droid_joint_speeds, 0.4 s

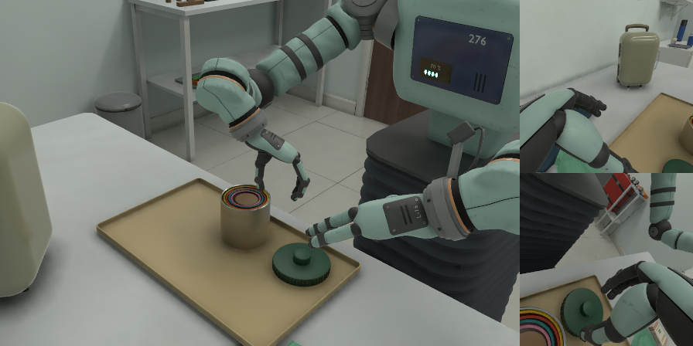R joints 58 30 -28 88 135 -130 -19, 471 -87 142, -1 -1 -100, -53 85 -1, 48, tips 13 8 105, 17 68 105, 4 69 105. L joints 47 27 2 94 101 -105 57, 564 135 226, -24 -67 -71, -94 34 0, 81, tips 13 10 103, 18 -89 104, 3 -90 105. Torso joints 210. Base. Camera 973 423 573, -58 -65 -49, -75 66 3

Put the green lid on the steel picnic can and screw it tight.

[-0.01, -0.52, -0.11, -0.50, -0.26, -0.23, -0.57, 0.72, 0.001, 0.032, -0.004, 0.000, -0.016, -0.003, 0.000, -0.008, -0.001, 0.00, 0.00, 0.00, 0.00, 0.00, 0.00, 0.00, 0.00, 0.000, 0.000, 0.000, 0.000, 0.000, 0.000, 0.000, 0.000, 0.000, 0.000, 0.000, 0.000, 0.000]
